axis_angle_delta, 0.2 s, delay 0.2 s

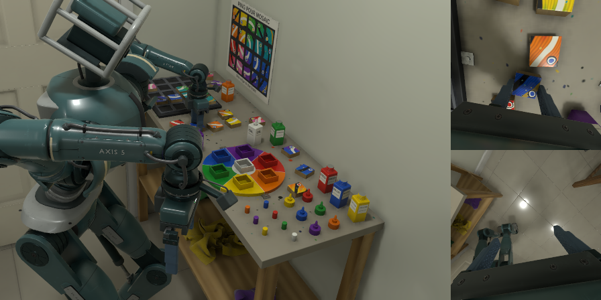R 361 -411 301, 0 0 -100, 0 -100 0, 110. L 191 523 23, 0 1 -100, 56 -83 -1, 48. Base. Camera 513 -1056 923, -11 84 -53, 98 17 7

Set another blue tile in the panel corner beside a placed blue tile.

right position: 0.0 0.0 0.0
left position: 0.0 0.0 0.7; gripper: 3.9
base: 0.0 0.0 0.0
